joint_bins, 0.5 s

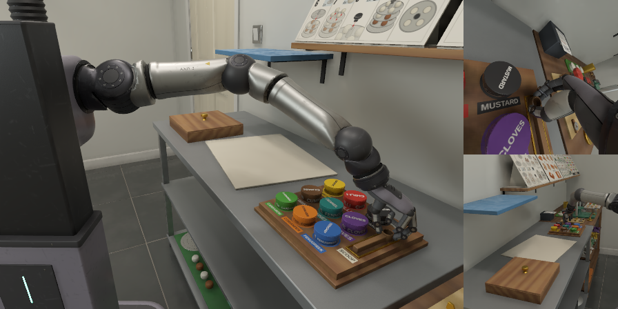R joints 142 78 -107 60 -96 33 145, -119 -743 43, 0 2 -100, -41 -91 -2, 17, tips 13 25 104, 20 53 105, 5 55 105, -8 36 47. Torso joints 709. Base. Camera -619 -427 416, 92 1 -38, 1 -100 0

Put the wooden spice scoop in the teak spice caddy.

128 128 128 127 128 129 128 75 128 119 130 128 134 129 128 134 129 128 128 128 128 128 128 128
